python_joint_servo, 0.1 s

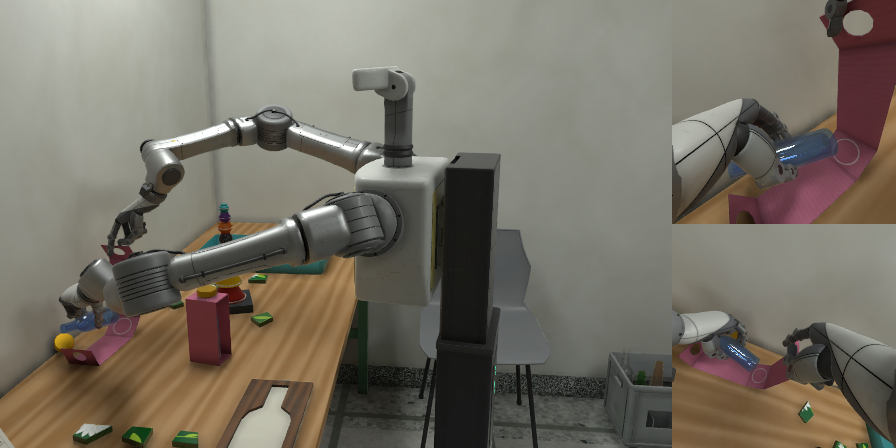R joints 105 33 -97 68 -92 59 -117, 733 22 1013, -10 7 -99, 99 -3 -10, 0, tips 27 85 102, 31 118 131, 5 44 70, -11 40 64. L joints 67 50 -85 85 32 -23 87, 803 136 864, 15 -39 -91, -97 13 -22, 38, tips 14 -23 134, 26 -77 135, 7 -77 135, -11 -47 60. Torso joints 683. Base. Camera -230 1355 1494, 29 -92 -26, -95 -30 -1
right.servo_j([1.824, 0.573, -1.691, 1.179, -1.597, 1.027, -2.034])
right.gripper.move(0.000)
right.move_thumb(0.027, 0.085, 0.102)
right.move_index(0.031, 0.118, 0.131)
right.move_middle(0.005, 0.044, 0.070)
right.move_ring(-0.011, 0.040, 0.064)
left.servo_j([1.162, 0.866, -1.482, 1.490, 0.561, -0.407, 1.515])
left.gripper.move(0.038)
left.move_thumb(0.014, -0.023, 0.134)
left.move_index(0.026, -0.077, 0.135)
left.move_middle(0.007, -0.077, 0.135)
left.move_ring(-0.011, -0.047, 0.060)
torso.move(0.683)
base.move(0.000, 0.000, 0.000)

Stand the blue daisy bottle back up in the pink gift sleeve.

right.move_index(0.031, 0.119, 0.131)
right.move_middle(0.006, 0.044, 0.070)
right.move_ring(-0.011, 0.041, 0.064)
left.servo_j([1.184, 0.876, -1.520, 1.476, 0.535, -0.312, 1.409])
left.gripper.move(0.023)
left.move_thumb(0.018, -0.061, 0.120)
left.move_index(0.024, -0.058, 0.130)
left.move_middle(0.006, -0.059, 0.129)
left.move_ring(-0.011, -0.046, 0.060)
